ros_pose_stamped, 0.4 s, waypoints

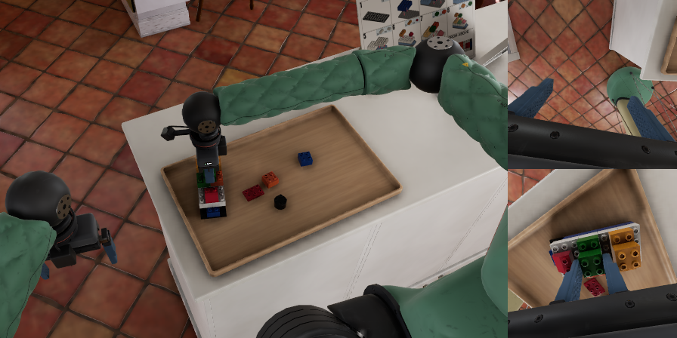R 654 278 90, 0 1 -100, 99 -13 0, 30. L 406 560 229, 0 0 -100, 0 -100 0, 110. Base. Camera -48 360 1033, 58 -16 -80, -26 -97 1
right_pose: {position: {x: 0.6539, y: 0.2778, z: 0.0905}, orientation: {x: -0.750, y: -0.661, z: -0.002, w: 0.002}}
right_gripper: {position: 0.0304}
left_pose: {position: {x: 0.4062, y: 0.5596, z: 0.2295}, orientation: {x: 1.000, y: 0.000, z: -0.001, w: 0.001}}
left_gripper: {position: 0.1100}
base: {forward: 0.0000, left: 0.0000, turn_left: 0.000}

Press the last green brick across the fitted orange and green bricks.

right_pose: {position: {x: 0.6534, y: 0.2773, z: 0.0911}, orientation: {x: -0.750, y: -0.661, z: -0.001, w: 0.002}}
right_gripper: {position: 0.0454}
left_pose: {position: {x: 0.4056, y: 0.5593, z: 0.2303}, orientation: {x: 1.000, y: 0.000, z: -0.002, w: 0.001}}
